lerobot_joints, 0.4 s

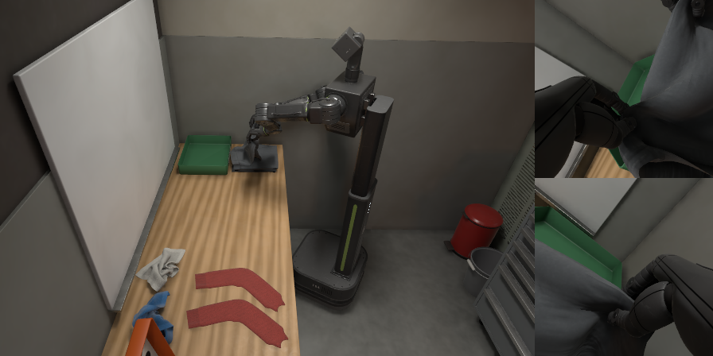R joints 50 31 -73 72 22 -21 46, 656 -107 178, 33 19 -93, 85 36 38, 4, tips 13 27 104, 19 43 106, 3 44 107, -11 37 102, -23 40 92. L joints 81 13 -126 90 16 -71 111, 574 47 178, 33 18 -93, -94 5 -32, 0, tips 19 -44 100, 20 -54 107, 5 -41 103, -11 -40 103, -23 -43 92. Torso joints 905. Base. Camera -371 1618 1254, 38 -71 -59, -88 -48 2
{"right_j1.pos": 50.1, "right_j2.pos": 31.3, "right_j3.pos": -72.8, "right_j4.pos": 72.5, "right_j5.pos": 21.8, "right_j6.pos": -20.9, "right_j7.pos": 45.8, "right_grip.pos": 5, "right_thumb_x.pos": 12.8, "right_thumb_y.pos": 26.8, "right_thumb_z.pos": 104.2, "right_index_x.pos": 18.7, "right_index_y.pos": 43.1, "right_index_z.pos": 105.8, "right_middle_x.pos": 2.8, "right_middle_y.pos": 43.6, "right_middle_z.pos": 107.3, "right_ring_x.pos": -11.0, "right_ring_y.pos": 37.5, "right_ring_z.pos": 101.9, "right_little_x.pos": -22.8, "right_little_y.pos": 39.9, "right_little_z.pos": 91.7, "left_j1.pos": 80.5, "left_j2.pos": 13.0, "left_j3.pos": -126.2, "left_j4.pos": 89.6, "left_j5.pos": 16.2, "left_j6.pos": -71.3, "left_j7.pos": 110.8, "left_grip.pos": 0, "left_thumb_x.pos": 19.1, "left_thumb_y.pos": -43.6, "left_thumb_z.pos": 99.9, "left_index_x.pos": 20.2, "left_index_y.pos": -54.0, "left_index_z.pos": 106.8, "left_middle_x.pos": 4.6, "left_middle_y.pos": -41.0, "left_middle_z.pos": 103.2, "left_ring_x.pos": -10.7, "left_ring_y.pos": -40.4, "left_ring_z.pos": 102.5, "left_little_x.pos": -22.7, "left_little_y.pos": -42.9, "left_little_z.pos": 92.1, "t1.pos": 905.1, "forward.pos": 0.0, "left.pos": 0.0, "turn_left.pos": 0.0}

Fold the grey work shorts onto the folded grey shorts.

{"right_j1.pos": 44.5, "right_j2.pos": 32.9, "right_j3.pos": -68.6, "right_j4.pos": 74.9, "right_j5.pos": 15.8, "right_j6.pos": -19.1, "right_j7.pos": 47.6, "right_grip.pos": 0, "right_thumb_x.pos": 18.7, "right_thumb_y.pos": 66.8, "right_thumb_z.pos": 81.5, "right_index_x.pos": 13.9, "right_index_y.pos": 17.7, "right_index_z.pos": 91.6, "right_middle_x.pos": 4.3, "right_middle_y.pos": 28.3, "right_middle_z.pos": 97.7, "right_ring_x.pos": -9.7, "right_ring_y.pos": 33.8, "right_ring_z.pos": 99.7, "right_little_x.pos": -22.7, "right_little_y.pos": 40.2, "right_little_z.pos": 91.7, "left_j1.pos": 75.6, "left_j2.pos": 12.9, "left_j3.pos": -123.7, "left_j4.pos": 89.9, "left_j5.pos": 11.1, "left_j6.pos": -75.2, "left_j7.pos": 109.5, "left_grip.pos": 0, "left_thumb_x.pos": 18.0, "left_thumb_y.pos": -67.1, "left_thumb_z.pos": 83.6, "left_index_x.pos": 15.6, "left_index_y.pos": -26.1, "left_index_z.pos": 93.7, "left_middle_x.pos": 4.5, "left_middle_y.pos": -35.8, "left_middle_z.pos": 99.9, "left_ring_x.pos": -10.7, "left_ring_y.pos": -40.8, "left_ring_z.pos": 102.5, "left_little_x.pos": -23.1, "left_little_y.pos": -43.3, "left_little_z.pos": 92.1, "t1.pos": 905.5, "forward.pos": 0.0, "left.pos": 0.0, "turn_left.pos": 0.0}
